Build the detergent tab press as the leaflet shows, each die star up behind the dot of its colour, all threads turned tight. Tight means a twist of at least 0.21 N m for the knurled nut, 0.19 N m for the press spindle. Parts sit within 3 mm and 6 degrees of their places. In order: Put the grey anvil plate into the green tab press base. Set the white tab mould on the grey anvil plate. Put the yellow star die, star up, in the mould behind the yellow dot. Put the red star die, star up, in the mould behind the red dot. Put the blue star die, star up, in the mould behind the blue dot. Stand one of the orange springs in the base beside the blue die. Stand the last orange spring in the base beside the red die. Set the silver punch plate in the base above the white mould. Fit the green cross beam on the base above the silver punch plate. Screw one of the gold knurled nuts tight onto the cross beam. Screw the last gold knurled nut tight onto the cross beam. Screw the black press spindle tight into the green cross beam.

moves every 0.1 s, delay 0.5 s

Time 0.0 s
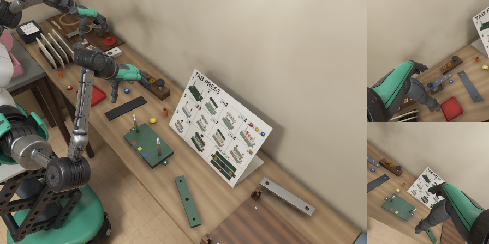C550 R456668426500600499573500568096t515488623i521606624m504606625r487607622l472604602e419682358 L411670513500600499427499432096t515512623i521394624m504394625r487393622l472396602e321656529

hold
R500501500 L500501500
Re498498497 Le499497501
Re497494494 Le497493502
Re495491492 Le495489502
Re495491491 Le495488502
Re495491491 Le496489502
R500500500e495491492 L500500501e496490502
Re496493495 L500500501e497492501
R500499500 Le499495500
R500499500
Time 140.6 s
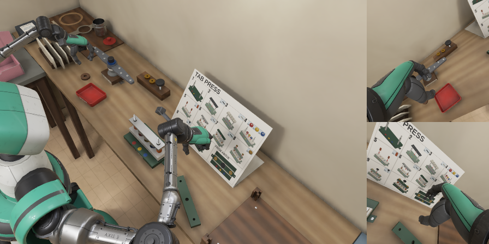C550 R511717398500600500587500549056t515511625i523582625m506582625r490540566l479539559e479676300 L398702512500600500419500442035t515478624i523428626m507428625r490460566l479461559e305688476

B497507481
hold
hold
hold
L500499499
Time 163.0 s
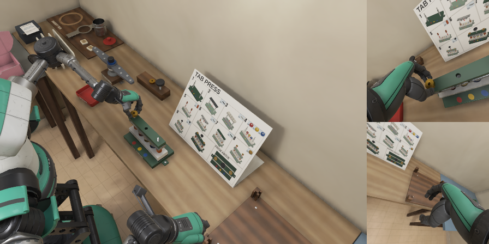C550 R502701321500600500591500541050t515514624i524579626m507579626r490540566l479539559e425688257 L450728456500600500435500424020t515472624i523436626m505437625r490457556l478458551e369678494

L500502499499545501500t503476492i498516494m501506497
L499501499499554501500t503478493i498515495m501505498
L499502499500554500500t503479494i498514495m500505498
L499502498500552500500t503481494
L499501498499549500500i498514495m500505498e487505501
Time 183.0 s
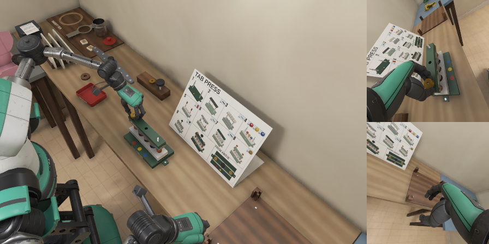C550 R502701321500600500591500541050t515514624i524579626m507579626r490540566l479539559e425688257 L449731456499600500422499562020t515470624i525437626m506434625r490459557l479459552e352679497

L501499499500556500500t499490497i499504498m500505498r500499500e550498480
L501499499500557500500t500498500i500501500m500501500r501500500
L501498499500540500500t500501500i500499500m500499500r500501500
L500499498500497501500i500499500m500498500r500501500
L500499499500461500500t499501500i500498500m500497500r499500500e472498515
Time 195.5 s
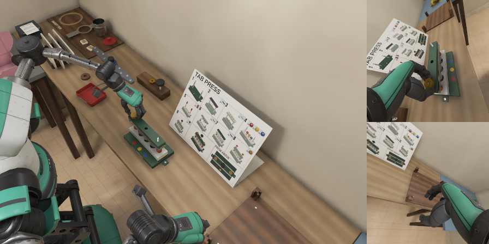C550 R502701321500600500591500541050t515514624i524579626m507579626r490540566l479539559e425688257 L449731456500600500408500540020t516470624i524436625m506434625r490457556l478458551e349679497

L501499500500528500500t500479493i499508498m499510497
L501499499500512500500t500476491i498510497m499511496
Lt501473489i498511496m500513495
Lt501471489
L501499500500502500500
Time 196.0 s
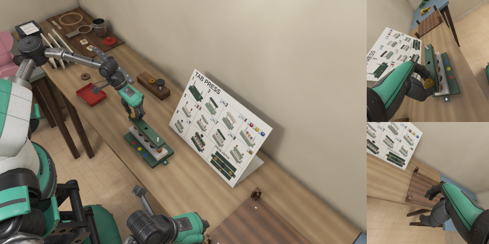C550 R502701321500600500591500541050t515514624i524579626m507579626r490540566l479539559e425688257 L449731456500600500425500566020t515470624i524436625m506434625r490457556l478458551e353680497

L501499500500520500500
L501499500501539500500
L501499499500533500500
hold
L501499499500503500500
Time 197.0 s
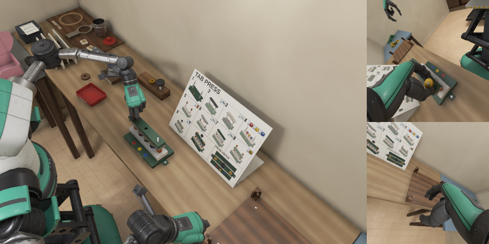C550 R502701322500600499591500541050t515514624i524579626m507579626r490540566l479539559e425688257 L449731457500600499467501594020t515470624i524436625m507435625r490457556l478458551e363682496

hold
L500499498501502500500
hold
L500499499501504500500
L501499499501523500500e521496491
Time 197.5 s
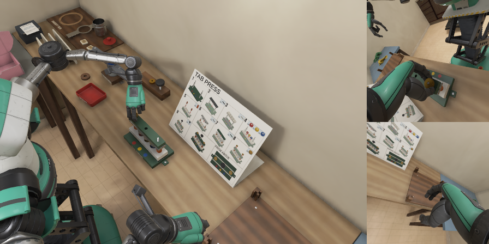C550 R502701321500600499591500541050t515514624i524579626m507579626r490540566l479539559e425688257 L450731457500600499505501600020t516470624i524436625m507434625r490457556l478458551e373683493

L501499499501540500500t499472489
L501499498500531501500
L500499498
hold
L499499499501501500500
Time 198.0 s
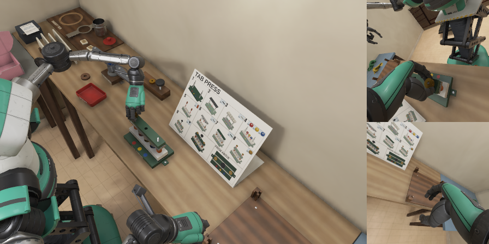C550 R502701322500600499591500541050t515514624i524579626m507579626r490540566l479539559e425688257 L450731457501600499521501598020t516470624i524436625m507434625r490457556l478458551e377683491

Lt496472488i498512496
hold
Lt497478492i499509497m500509496
Lt498493498i500503499m500503499
L500499498501501500500t500501500i500499500m500499500
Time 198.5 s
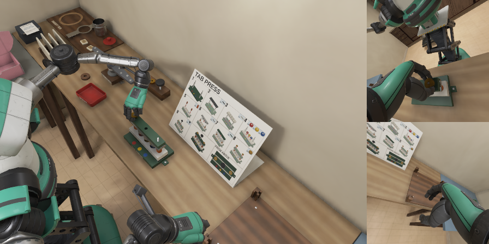C550 R502701322500600499591500541050t515514624i524579626m507579626r490540566l479539559e425688257 L450732457500600498546501589020t517470624i524436625m506435625r490457556l478458551e384683488

Lt500501500i500499500m500499500
L499499499501497500500t499501500i500498500m500498500
L499499500501480501500t499501500i500498500m500497500
L499500500501462501500t498505500i500494500m500494500r500501501l500501501e470498514
L499500501500452500500t497506500r500502504
L498499501500450499500t498504500i500497501r500501504l501502505
L499500500500450500500r500501507l501501504e454498512
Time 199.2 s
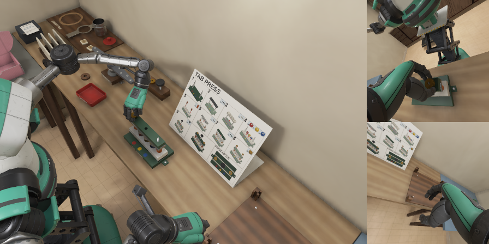C550 R502701321500600500591500541050t515514624i524579626m507579626r490540566l479539559e425688257 L450731456500600499547501588024t519473624i524434625m506434625r490457556l478458551e383683488

L499500500500450500500t499495500i499501500m500503500r500501507l501501507
L499500500500450500500t499494500i499506500m500505500
L500500500500451499500t500494500m500505500e467494503
L500500500500452499500t500495500i500505500m500505500l500500501
L499500499500454500500t501500500i500505500m500505500
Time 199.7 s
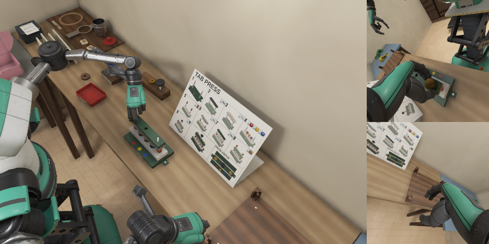C550 R502701321500600500591500541050t515514624i524579626m507579626r490540566l479539559e425688257 L450731456500600500474500597036t516479625i524428625m506428625r490459560l479460554e363682496

L500500499500454500500i500501500m500502500
L500500501500454500500t501494498i500503499m500503498r500500499l500500499
L500500502500466500500t501487497i499505498m499506497r500500497l500500498
L500499501500484499500t501482495i499509497m499508497l501500497
Lt502485496i499508498m500506498r500500497
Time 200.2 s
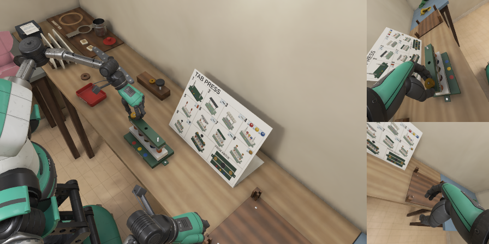C550 R502701321500600500591500541050t515514624i524579626m507579626r490540566l479539559e425688257 L449731457500600500408500539025t515473625i524434626m506433626r490460566l479461560e349680497

Lt503487497i499506498m500504499r500500497l501499497
Lt504486496i498507498m500505498r500500497
Lt504484496i498508498m500506498r500500497l500500498
L500500501500504501500t504479494i498511497m500509497r500500497l500500498
L500500500500520501500t505472490i498514495m499512495l500500498e492500500
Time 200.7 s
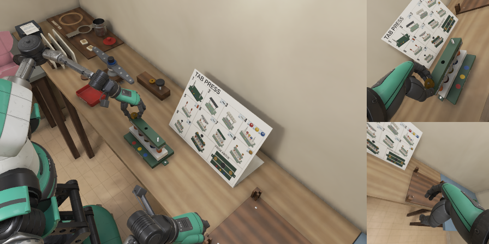C550 R502701321500600500591500541050t515514624i524579626m507579626r490540566l479539559e425688257 L449731456501600499401500485022t514472624i524435625m506435625r490460564l479461557e351679497

L500500500500537501500t505471489i498515495r500499498l500499498
L500500500500545500500t503475491i498514495m500510496r500499498
L500500499500546499500t499478492m501508497l500499499
L500499498499540499500t496475491i497517495m501508497r499499499l500499499
L499499497499523500500t493473489i497519494m501508497
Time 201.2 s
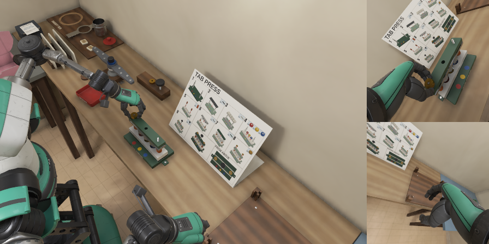C550 R502701321500600500591500541050t515514624i524579626m507579626r490540566l479539559e425688257 L449731456500600499400499491021t515471624i524435625m506435625r490460559l479460553e350679497

L498499496500508500500t490473489r500499499
Lt488473489m501505498r500498499
Lt486473489
Lt492484495i499512497m501503499r500499500
Lt499497500i500502500m500501500r500501500
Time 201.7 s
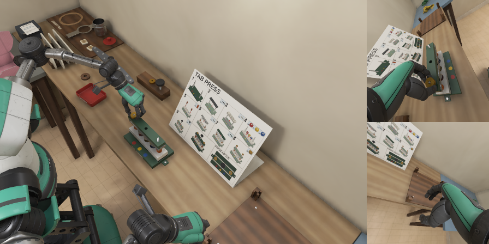C550 R502702322500600499591500541050t515514624i524579626m507579626r490540566l479539559e425688257 L450731458500600499419501559017t526469624i524434626m505441623r490459557l478459551e352681497

Lt500501500i500499500m500499500
Lt500501500i499499500m500498500r500501500
Lt499502500i500498500m501497500
Lt499502500i500498500m501497500
Lt496507500i500495500m501492500r500501502l500501501
Lt493506500m501491500r500501504l500501503
Lt492504500i500498499m501492500l501503504
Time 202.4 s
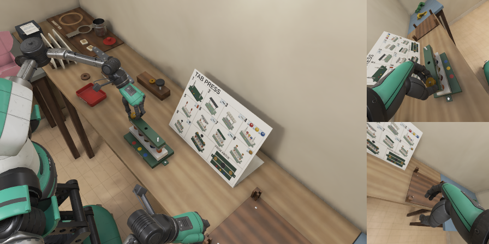C550 R502701322500600499591500541050t515514624i524579626m507579626r490540566l479539559e425688257 L450731458501600499421501561019t527471624i524432626m504440624r490458556l478459551e352681497

Lt493501500m501497500r500500506l501501505
hold
Lt497501500r500500504l500500503
hold
Lr500500502l500500502
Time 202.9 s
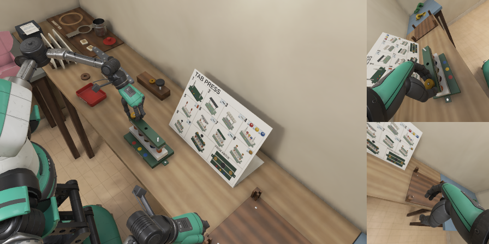C550 R502701321500600500591500541050t515514624i524579626m507579626r490540566l479539559e425688257 L450731456500600499421500562034t521477624i524428626m506429625r490459559l478460553e352681497

hold
hold
hold
hold
L500500500500501500500
L500500500500494500500
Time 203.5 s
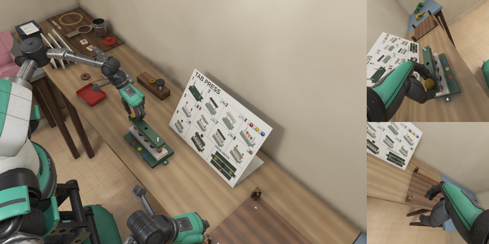C550 R502701321500600500591500541050t515514624i524579626m507579626r490540566l479539559e425688257 L450731457500600499421500562036t515479624i524428625m506427625r490459566l478461559e352681497

L499500500500477500500e491495501
L499500500500462500500
L499499500501456500500
L500499499500454500500
L501499499500453500500e515489498
L501500500500453500500
L501499500501452500500
L500499499501452500500e542483490
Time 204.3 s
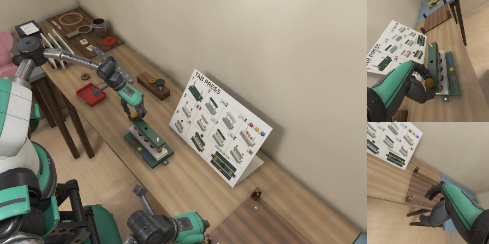C550 R502701321500600500591500541050t515514624i524579626m507579626r490540566l479539559e425688257 L449731457500600499404500528036t515479624i524428625m506427625r490459566l478461559e349679497

L500500500501452500500
L500500500500453501500e545485483
L500500499500453501500
L500500499501457501500
L499500499501474501500
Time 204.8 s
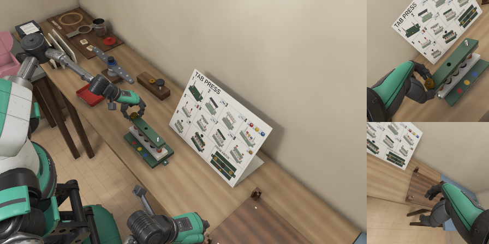C550 R502701321500600500591500541050t515514624i524579626m507579626r490540566l479539559e425688257 L449731456500600499417499445036t515479624i524428625m506427625r490459566l478461559e363673494

L499500499500491501500
hold
Lt500497500i500502500m500502500
Lt500496500i500504500m500504500
Lt500496500
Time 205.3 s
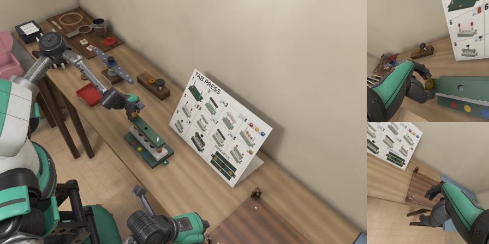C550 R502702321500600500591500541050t515514624i524579626m507579626r490540566l479539559e425688257 L450731456501600500483500401036t515479624i524428625m506427625r490459566l478461559e382669486

Lt500496500i500504500m500504500
Lt500497500i500504500m500504500
Lt500497500i500504500
Lt500501500i500499500m500504500
Lt500497500i499501500m500501500
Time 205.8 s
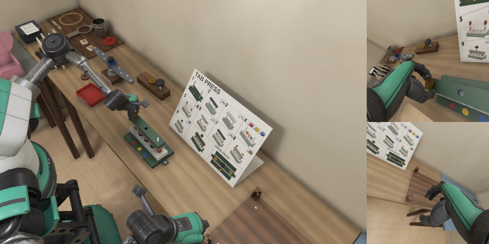C550 R502701321500600500591500541050t515514624i524579626m507579626r490540566l479539559e425688257 L449731456500600500486500401030t515476624i524431625m506430625r490459566l478461559e382669486

Lt500490498i499505499m500503499r500500498l500500498
Lt501488497i499506499r500500497l501500497
Lt500491498i500505499
Lt501490497m500504498r500500497l501499497
Li499506498r500500497
Lt501489497i499507498m500506498l500500498
Lr500500497l500500498
L500499500500505500500t501485496i499508498m499507498l500500498
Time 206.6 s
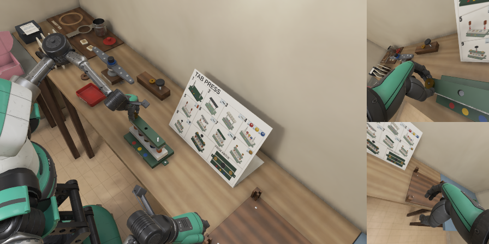C550 R502701321500600500591500541050t515514624i524579626m507579626r490540566l479539559e425688257 L449731456500600500486500401023t515472624i524434625m506434625r490459564l479461557e382669486

L500499501500524500500t502480494i498511497m499509497r500499497l500499498e480500510
L500499501500539500500t502479493l500499498
L499499500500529500500t500478493r499499498
Lt497476492i499511497m501510497l500499499
Lt495474491i499513496m500511496r499499499
Lt495472489i498514495m500512495
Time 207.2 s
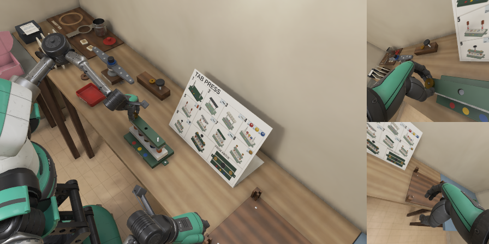C550 R502702321500600500591500541050t515514624i524579626m507579626r490540566l479539559e425688257 L449731456499600500471500404021t517472624i524435625m505436624r491459559l479460553e379669488

L500499500500503500500r500499499
L500500501500513500500t494473489r500499499
L500500501500521499500e479502507
L499499501500515499500
Lt492473489i499513496
